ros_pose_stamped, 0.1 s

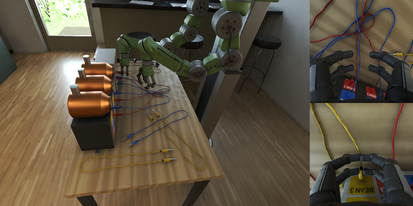R 564 -152 22, 4 0 -100, 0 100 0, 0, tips 19 -7 129, 18 4 129, -18 11 129, -18 -12 129. L 427 116 101, 0 1 -100, -49 87 1, 34, tips 18 25 131, 18 -25 131, -18 -25 130, -18 25 131. Base. Camera 515 921 672, -14 -74 -66, -99 13 6
right_pose: {position: {x: 0.5643, y: -0.1516, z: 0.0225}, orientation: {x: 0.001, y: 1.000, z: -0.002, w: 0.018}}
right_gripper: {position: 0.0000}
right_thumb: {thumb_x: 0.0191, thumb_y: -0.0066, thumb_z: 0.1293}
right_index: {index_x: 0.0184, index_y: 0.0035, index_z: 0.1292}
right_middle: {middle_x: -0.0184, middle_y: 0.0109, middle_z: 0.1290}
right_ring: {ring_x: -0.0184, ring_y: -0.0119, ring_z: 0.1290}
left_pose: {position: {x: 0.4270, y: 0.1160, z: 0.1014}, orientation: {x: 0.252, y: -0.968, z: -0.003, w: 0.001}}
left_gripper: {position: 0.0335}
left_thumb: {thumb_x: 0.0182, thumb_y: 0.0245, thumb_z: 0.1310}
left_index: {index_x: 0.0184, index_y: -0.0250, index_z: 0.1306}
left_middle: {middle_x: -0.0184, middle_y: -0.0247, middle_z: 0.1304}
left_ring: {ring_x: -0.0184, ring_y: 0.0246, ring_z: 0.1307}
base: {forward: 0.0000, left: 0.0000, turn_left: 0.000}

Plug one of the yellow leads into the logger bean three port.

right_pose: {position: {x: 0.5722, y: -0.1519, z: 0.0230}, orientation: {x: 0.001, y: 1.000, z: 0.001, w: 0.027}}
right_thumb: {thumb_x: 0.0180, thumb_y: 0.0121, thumb_z: 0.1134}
right_index: {index_x: 0.0184, index_y: -0.0251, index_z: 0.1026}
right_middle: {middle_x: -0.0184, middle_y: -0.0181, middle_z: 0.1058}
right_ring: {ring_x: -0.0184, ring_y: 0.0179, ring_z: 0.1056}
left_pose: {position: {x: 0.4274, y: 0.1160, z: 0.1012}, orientation: {x: 0.252, y: -0.968, z: -0.003, w: 0.001}}
left_gripper: {position: 0.0332}
left_thumb: {thumb_x: 0.0183, thumb_y: 0.0244, thumb_z: 0.1310}
left_index: {index_x: 0.0184, index_y: -0.0256, index_z: 0.1310}
left_middle: {middle_x: -0.0184, middle_y: -0.0248, middle_z: 0.1304}
left_ring: {ring_x: -0.0184, ring_y: 0.0244, ring_z: 0.1307}
